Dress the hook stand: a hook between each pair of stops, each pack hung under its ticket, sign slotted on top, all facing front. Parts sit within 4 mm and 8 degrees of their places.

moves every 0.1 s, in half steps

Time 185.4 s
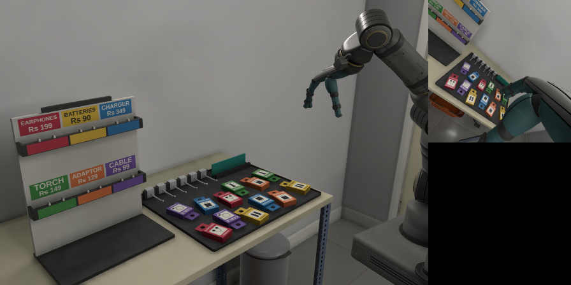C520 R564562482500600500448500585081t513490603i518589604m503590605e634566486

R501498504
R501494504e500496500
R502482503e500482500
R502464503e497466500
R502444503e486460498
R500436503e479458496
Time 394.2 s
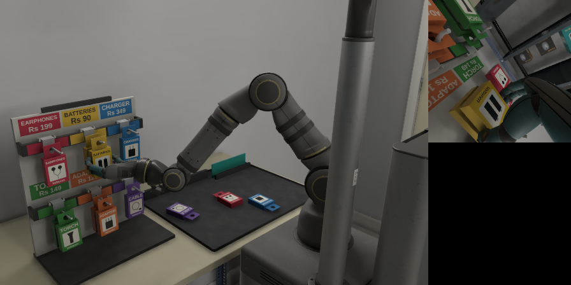C520 R424601498433482572427499431055t513504604i518571605m504572605e532551485

Rt500498500i500502500m500503500
Rt500495500i500507500m500506500
hold
Rt500498500
hold
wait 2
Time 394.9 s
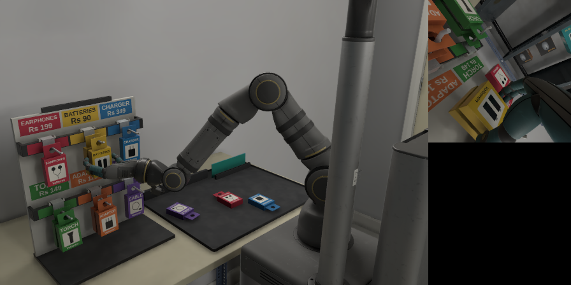C520 R424601498433482572427499431065t513500604i518578605m504578605e532551485

R522498483
R543500468499500498500
R571512474492496493500
R587528502486494488500
R595544546477492482500
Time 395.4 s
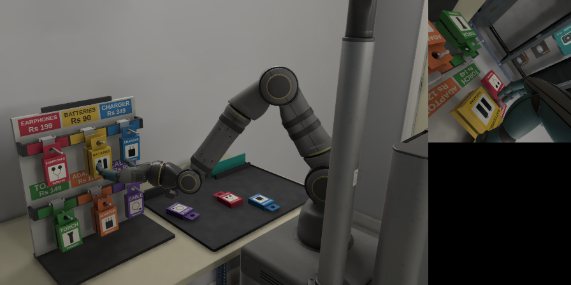C520 R435603495430488571429499430065t513500604i518578605m504578605e537547483

R595556573473492480500
R596560591470492477500
R597564592469492476500
R598562594468494474500
R600560593468496471500
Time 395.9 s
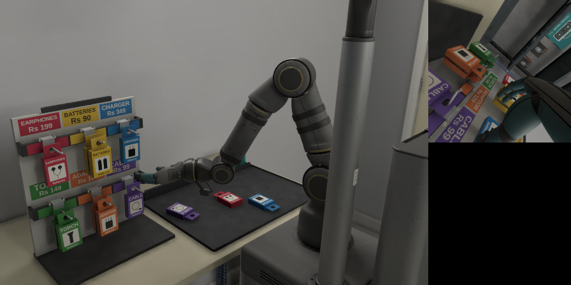C520 R455617512426514566433495426065t513500604i518578605m504578605e547543486

R602558589468498471500
R603556587468498471500
R607556585468500471500
R610554583468500471500
R612552579469500468500
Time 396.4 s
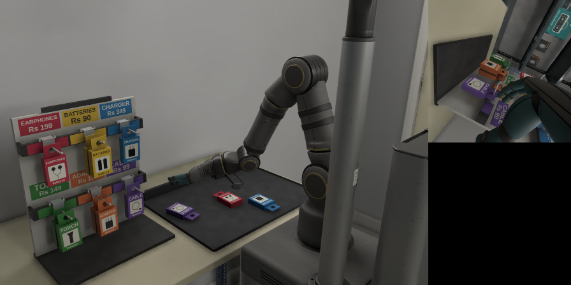C520 R477629529432543559432492427065t513500604i518578605m504578605e554542490

R615550576469500468500
R615548573468502467500
R617546572468502467500
R620542570466502465500
R622538569468502464500
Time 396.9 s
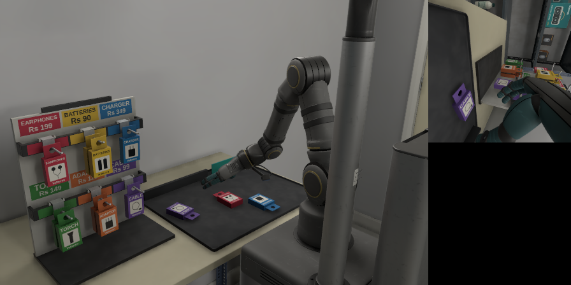C520 R502640544445569547430492430065t513500604i518578605m504578605e558544497

R625536566467502462500
R625534563468504461500
R624532562467504460500
R622530559467504460500
R617530555469502458500
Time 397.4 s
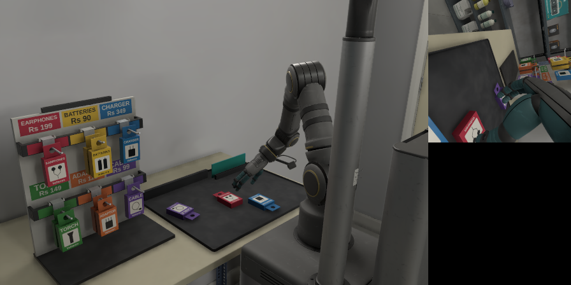C520 R528647556468590529426495433065t513500604i518578605m504578605e558549507

R609534551470502460500
R584550539476502468500
R556564525483502478500e498548554
R528554511
hold
